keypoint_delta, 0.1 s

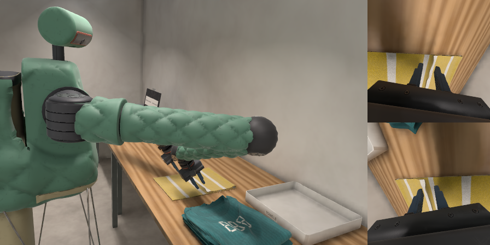R 104 590 1232, 48 85 24, -76 53 -37, 28. L 8 590 1426, 48 85 23, 76 -53 37, 29. Base. Camera 644, 1 23 97, 100 -5 0

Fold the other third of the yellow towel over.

R480484492487515492474511486 L482485490486514493474509487 B500500500
